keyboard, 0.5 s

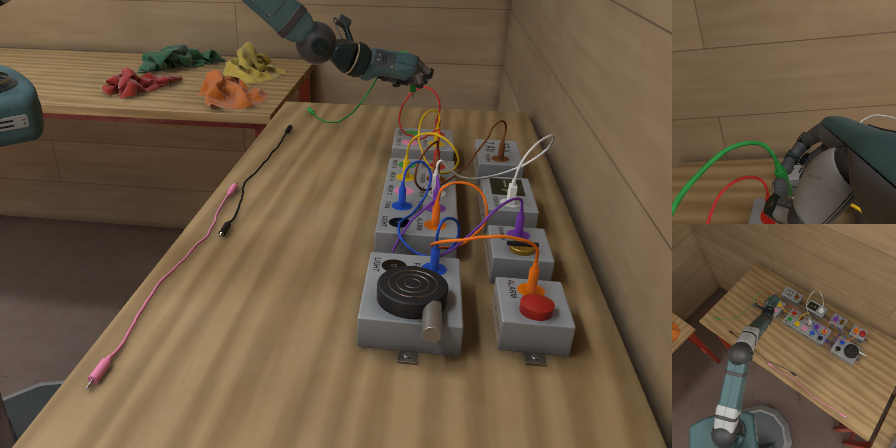R 161 326 1237, 46 64 61, 87 -19 -46, 1, tips 18 35 106, 20 57 107, 6 45 63. Base. Camera 481, 0 46 89, 100 0 0

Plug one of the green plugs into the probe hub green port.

> d16 f36 w6 i9 e4 j1 x1
